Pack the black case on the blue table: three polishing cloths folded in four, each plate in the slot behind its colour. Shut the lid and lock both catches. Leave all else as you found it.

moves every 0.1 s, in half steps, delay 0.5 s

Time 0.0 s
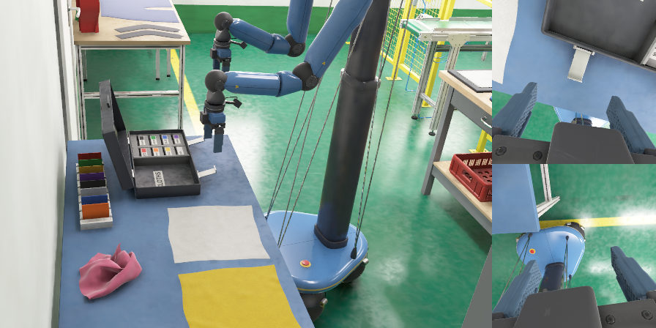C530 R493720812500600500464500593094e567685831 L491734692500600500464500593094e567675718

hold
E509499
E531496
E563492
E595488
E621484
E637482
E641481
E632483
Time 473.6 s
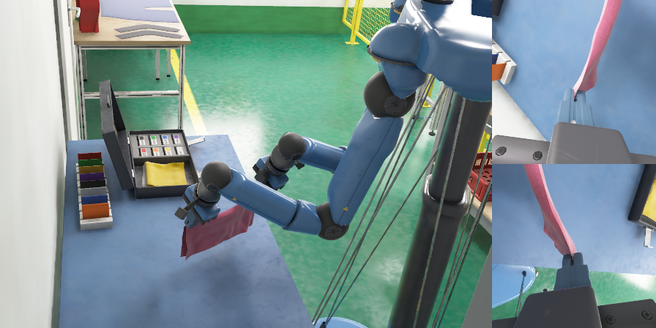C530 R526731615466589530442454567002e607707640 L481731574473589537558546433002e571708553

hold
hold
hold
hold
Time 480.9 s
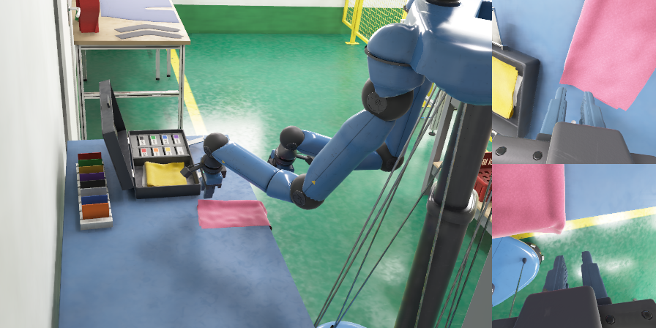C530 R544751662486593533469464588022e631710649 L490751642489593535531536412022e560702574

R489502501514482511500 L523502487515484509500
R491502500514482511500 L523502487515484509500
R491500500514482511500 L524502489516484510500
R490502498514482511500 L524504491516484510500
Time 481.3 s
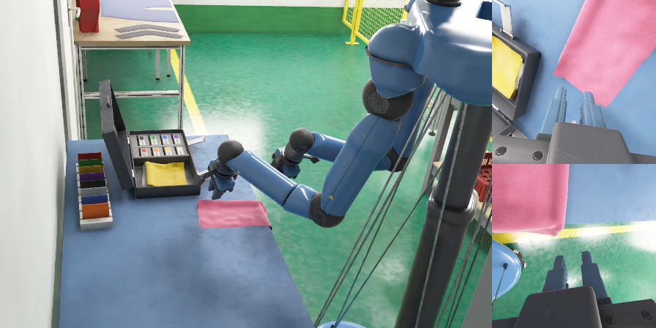C530 R544747660474587541460452578022e636710649 L496746635481587545540548422022e572708564

R488502499513484514500 L524504491514484511500
R489502496513484514500 L523502492514484511500
R489502496513482514500 L523502492514486511500
R489502496513482514500 L523502492515486513500
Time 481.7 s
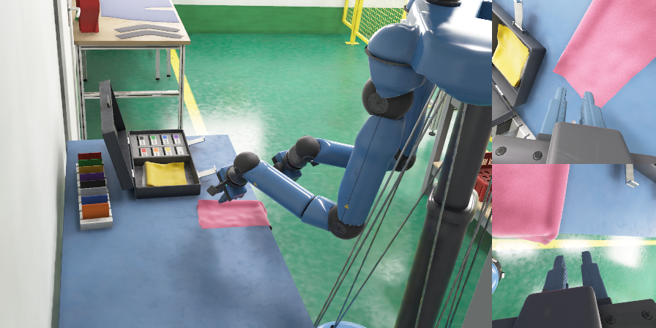C530 R541747660462580547455440566022e641710650 L501747632470580552546560434022e583710556

R490502493513482514500 L522502494513484514500
R492502493510482513500 L522502494512484512500
R490502493510482513500 L522502494513484514500
R490500493511482515500 L522502494511484515500
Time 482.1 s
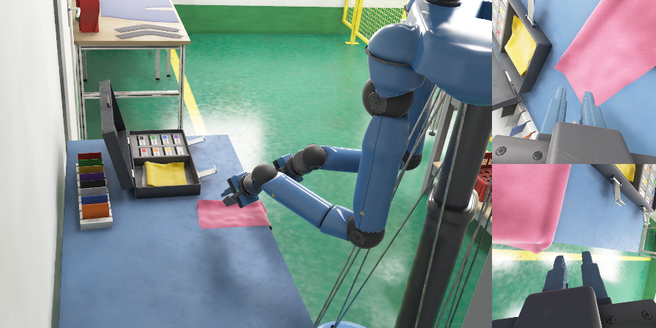C530 R538748659447569549453428551022e647710652 L507748630455570556548572449022e597710546

R492502493510482517500 L521502497511484515500
R491502491509484516500 L519502498511484515500
R491502491509484516500 L521504497511486515500
R491500491508482516500 L520502500511486515500
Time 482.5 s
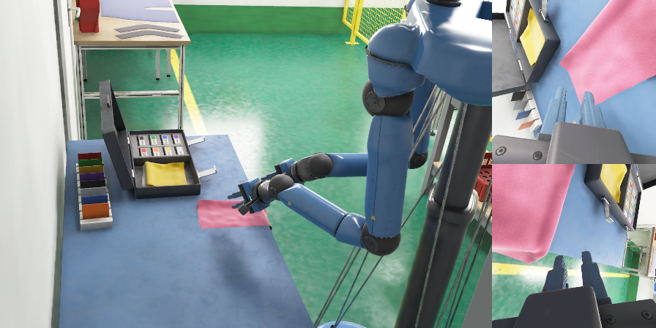C530 R537748658435560547454420539022e651709654 L511748628444560557546580461022e602709540

R493500490508482516500 L520502500509484514500
R496502491507486515500 L515500500508486512500
R497502493504490509500 L509498500507490510500
R498500496503494505500
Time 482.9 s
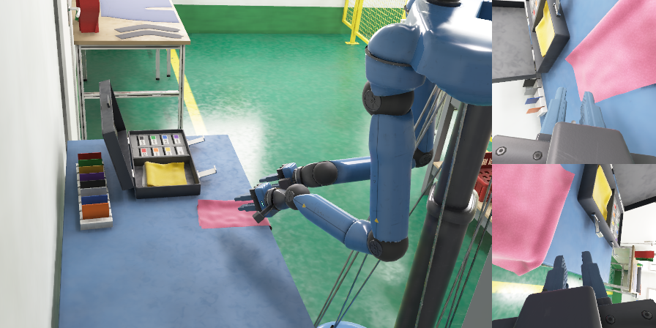C530 R534749656422547541460412525022e656708655 L516749627429547553539588475022e604707531

L500498500501498502500
hold
hold
hold
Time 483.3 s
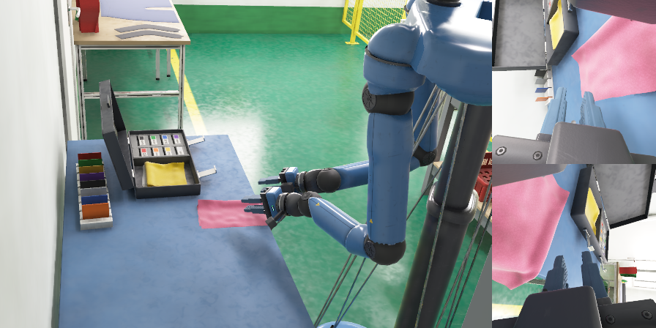C530 R533749654413536534468407516022e658707656 L520749627421537549533593483022e601707529

hold
hold
hold
hold
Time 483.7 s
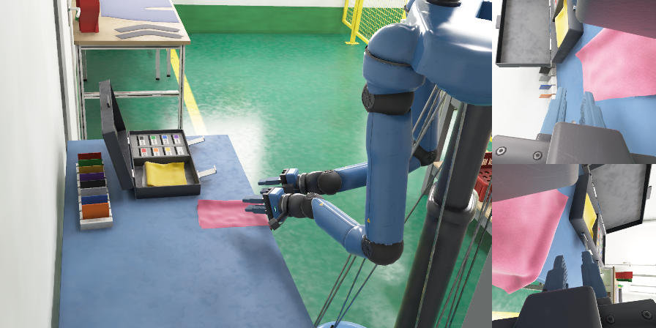C530 R533749654411534532470406515022e659707656 L520749627419534547531594486022e600707529

B500498501
B499494506
B498487514
B497480522
B496474528
B495468534
B495463540
B495459545
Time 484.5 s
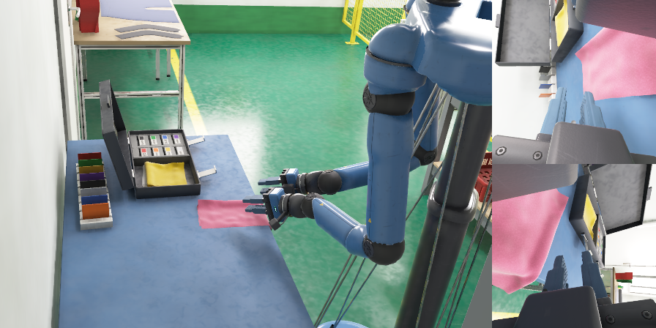C530 R533749653411534531469406514022e659707657 L521749627418534546532594486022e601707530

R501500502 B494455549
B494452552
B494450554
B494449555
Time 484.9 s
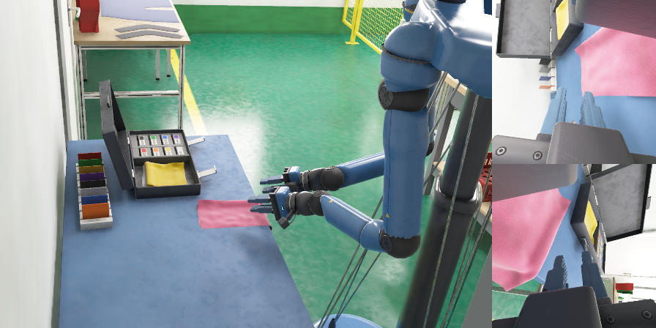C530 R534749655408534522468406511022e659707668 L525749627414534538533594489022e612707537

B493448556
R498500500 B493449556
B494451554
B495453550
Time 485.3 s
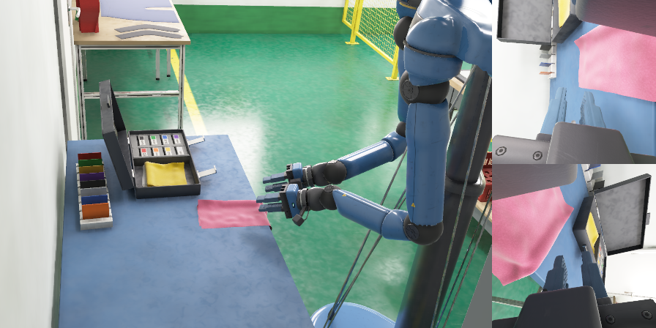C530 R536749657406534508467406506022e658707689 L531749628409534524534594494022e631707552

B494456547
B494461543
B495466537
B496471531
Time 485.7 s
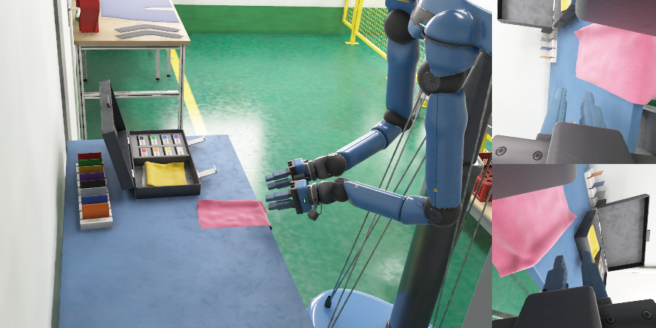C530 R538749660406534491466406500022e652707712 L538749631406534508534594500022e650707573

B497477526
B498483519
B498490511
hold
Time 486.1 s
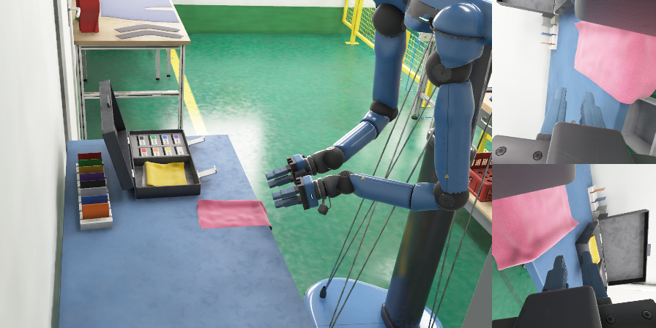C530 R539749663408534478467406496022e644707731 L543749634406534495534594505022e662707593

hold
hold
hold
hold
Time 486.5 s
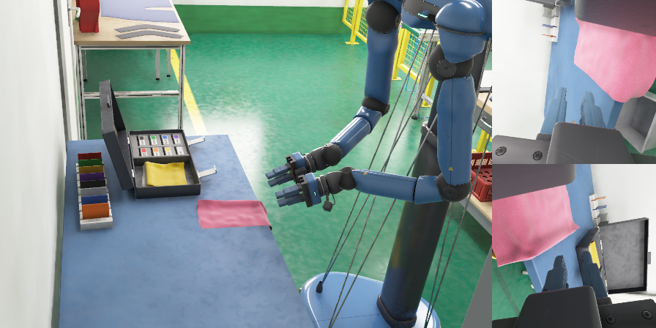C530 R539749664410534472467406493022e639707741 L545749636407534488534594507022e668707605

hold
hold
hold
hold
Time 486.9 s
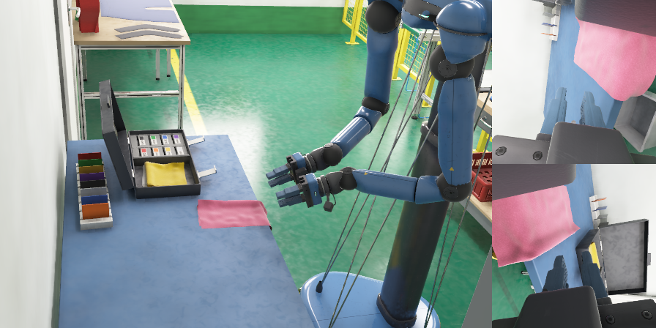C530 R539749663410534471467406493022e638707742 L546749635407534488533594508022e668707606

hold
hold
R510512500499500506540 L509512504499500506540
R520526501497500512540 L521526507497500512540
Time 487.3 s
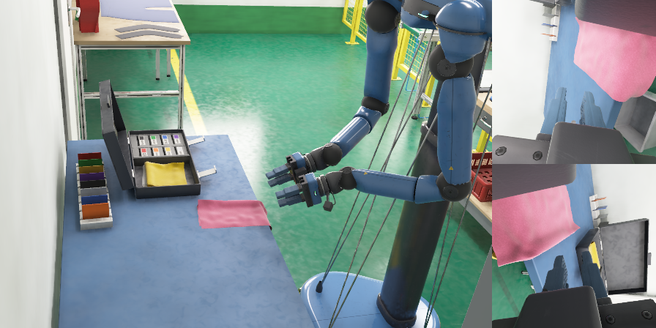C530 R539749664410534471467406493022e638707742 L546749635407534488534594507022e668707606

R533538499496500516540 L531538509496500518540
R537546498495500521540 L535546510495500523540
R529554498495498521540 L527554508495500521540
R519560498496498520528 L515560505496500520534
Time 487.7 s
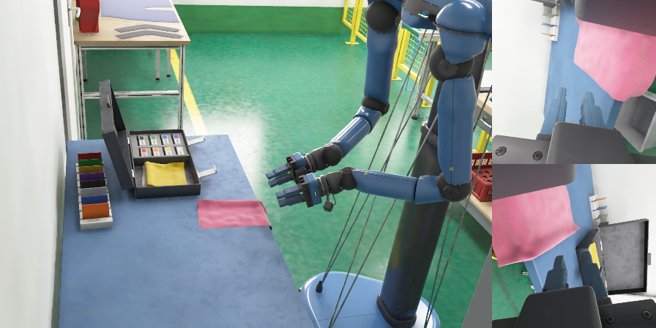C530 R540750664410532472469405493022e638707742 L546750635406533488532595507022e668707605

R511564498496500516500 L507564506496500518500
R505564497497500514500 L505564505497500514500
R502554498497500512500 L503554503497500512500
R504540499498500508500 L502540502498500508500
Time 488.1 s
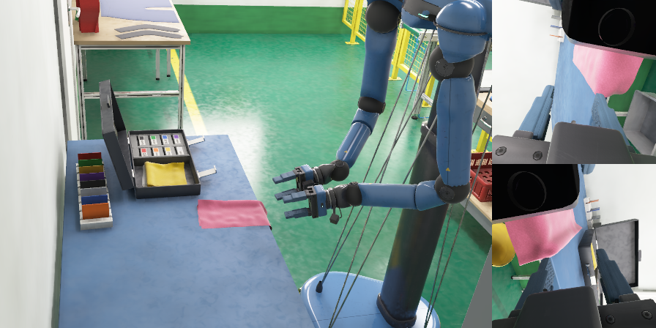C530 R547759664406519471481402496065e635707743 L553759637403519487519598504059e666707603

R504522501499500504500 L502522500
L502506500500500500500
L500500500
R500500500
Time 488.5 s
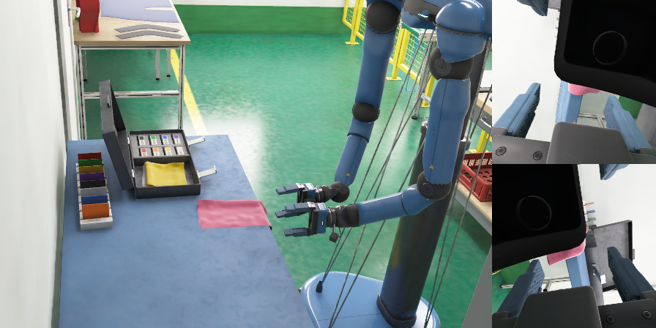C530 R549772663405506470494400498086e628710732 L555773638401506487506600501086e656710610

R494500499 L494500501
R470496495500500502500 L465498500500502502500
R446492494 L434494502499504504500
R439494490500500502500 L425496495
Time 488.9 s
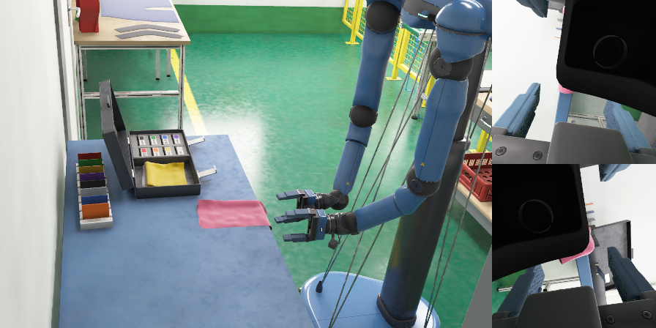C530 R549776663405503470497400499086e625710725 L555776639401503487503600501086e649710615

R445498490 L433500489
R463498492 L457498490
R482496496 L480494496
R496490499 L496490499
